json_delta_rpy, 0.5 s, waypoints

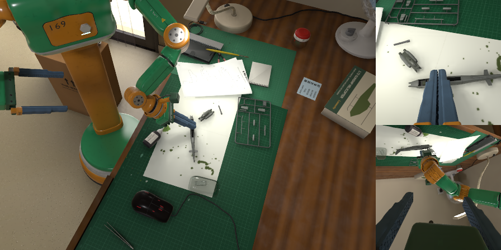R 322 -78 286, 6 91 -41, -94 19 29, 80. L 405 252 42, 26 67 -69, 93 -37 -1, 1. Camera 875 7 898, -47 23 -85, 41 91 2

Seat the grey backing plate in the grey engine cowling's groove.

{"right": {"position": {"x": 12.4, "y": 4.4, "z": 12.3}, "rotation": {"roll": -4.3, "pitch": -8.7, "yaw": 1.4}, "grip": 0.90}, "left": {"position": {"x": 1.3, "y": -6.6, "z": 34.4}, "rotation": {"roll": -1.2, "pitch": 0.3, "yaw": -0.1}, "grip": 0.05}}
